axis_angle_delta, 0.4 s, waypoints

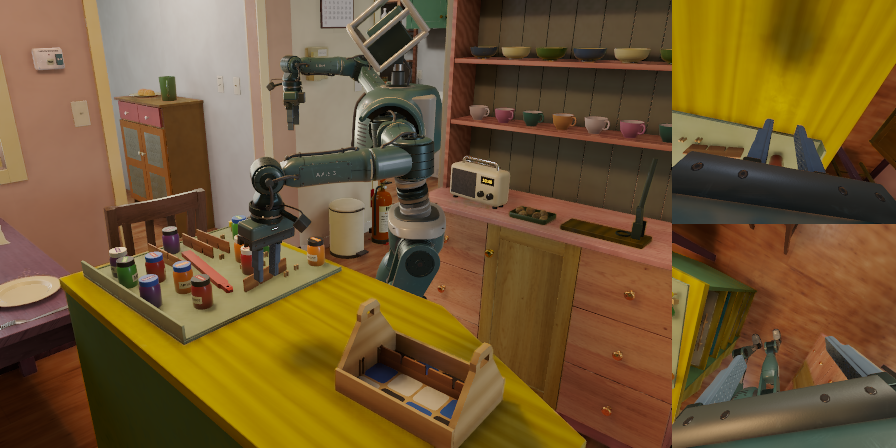R 399 -310 302, 0 0 -100, 0 -100 0, 110. L 299 637 157, 8 -5 -100, 61 79 1, 30. Base. Camera 54 1612 624, 9 -93 -34, -100 -10 -1

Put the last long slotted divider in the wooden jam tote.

right position: 0.0 0.0 0.0
left position: 12.3 -8.9 -1.8; rotation: -0.53 -0.82 -0.20 2.6
base: 0.0 0.0 0.0
